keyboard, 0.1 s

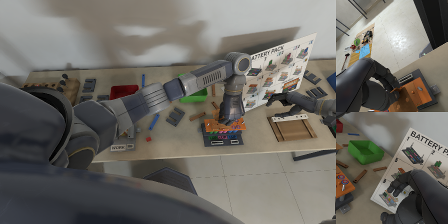R 465 566 312, -33 94 8, -47 -23 85, 40, tips 15 19 124, 23 74 125, 6 74 125, -10 40 66, -22 39 59. L 226 566 265, -1 100 5, -14 -5 99, 0, tips 14 -38 124, 24 -53 125, 6 -51 125, -10 -43 56, -22 -42 51. Base. Head 22 62. Camera 1557, 0 88 47, 100 0 0

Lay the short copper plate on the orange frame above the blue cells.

R> a1 L> a1 B 1 -2 -0.2
